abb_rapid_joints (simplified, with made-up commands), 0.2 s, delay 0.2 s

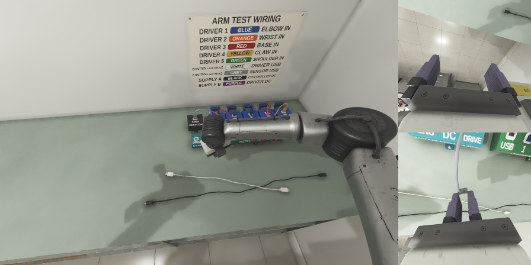R joints 92 29 -106 99 78 -82 58, 543 -139 935, 14 -18 -97, 23 -95 20, 16. L joints 158 76 -125 128 121 -106 52, 311 365 1218, 0 0 -100, 0 -100 0, 94. Torso joints 329. Base. Head -10 52. Camera 234 -13 1471, 61 -11 -79, -17 -98 0
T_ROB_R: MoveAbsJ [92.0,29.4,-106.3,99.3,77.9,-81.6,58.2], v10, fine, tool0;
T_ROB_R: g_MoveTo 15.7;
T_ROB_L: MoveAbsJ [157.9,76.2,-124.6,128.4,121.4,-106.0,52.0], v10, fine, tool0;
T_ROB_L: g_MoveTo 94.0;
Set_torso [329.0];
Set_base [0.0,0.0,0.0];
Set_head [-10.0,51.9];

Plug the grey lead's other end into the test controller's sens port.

T_ROB_R: MoveAbsJ [88.5,24.0,-102.0,92.3,61.2,-71.6,78.3], v300, fine, tool0;
T_ROB_R: g_MoveTo 0.0;
Set_base [0.0,0.1,0.0];
Set_head [-9.9,51.9];
